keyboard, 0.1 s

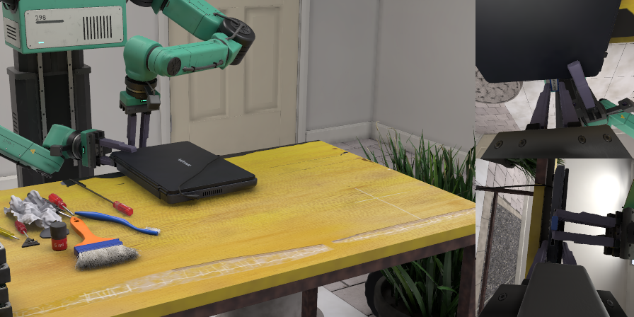R -234 493 1610, 81 0 -59, 0 -100 1, 27. L -227 487 1667, -11 97 20, -85 1 -53, 17. Camera 1230, 0 29 96, 100 -1 0

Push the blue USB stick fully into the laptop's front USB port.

R> f1 z29 L> z23
